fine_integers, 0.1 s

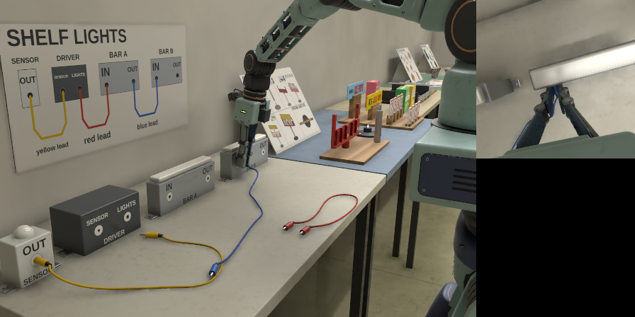R 645 -335 836, 18 0 -98, 0 -100 0, 11. Base. Camera -6 778 1200, 50 -83 -27, -86 -52 0
64451,-33518,83603,-31277,-11,-2769,1090,0,0,0

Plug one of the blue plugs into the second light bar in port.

64392,-33568,83608,-31287,-4,-2758,2811,-15,0,-1
